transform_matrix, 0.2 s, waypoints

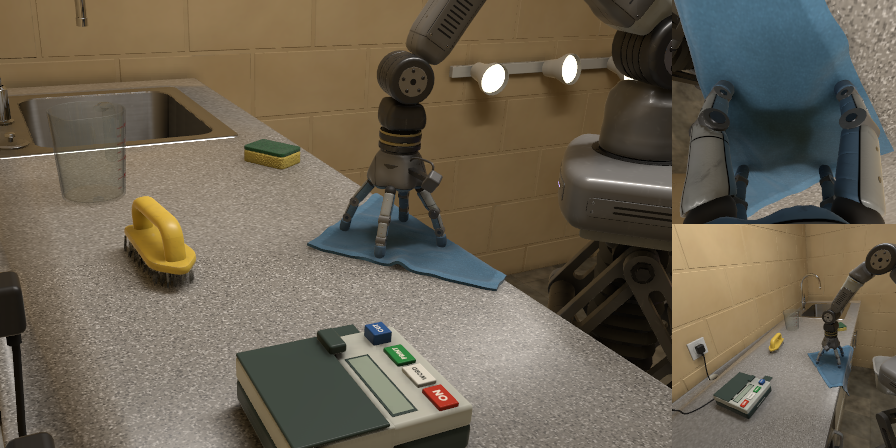R 364 201 14, 1 1 -100, 100 1 1, 126, tips 0 -73 123, 73 0 123, 0 73 123, -73 0 123. Camera 145 1172 428, 28 -88 -38, -95 -32 4
matrix: -0.007 1.000 0.008 0.364 1.000 0.007 0.008 0.201 0.008 0.008 -1.000 0.014; gripper: 0.126; thumb: 0.000 -0.073 0.123; index: 0.073 0.000 0.123; middle: 0.000 0.073 0.123; ring: -0.073 0.000 0.123

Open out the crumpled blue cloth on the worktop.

matrix: -0.008 1.000 0.011 0.363 1.000 0.007 0.008 0.200 0.008 0.011 -1.000 0.011; thumb: 0.000 -0.071 0.124; index: 0.072 0.000 0.123; middle: 0.000 0.072 0.123; ring: -0.072 0.000 0.123
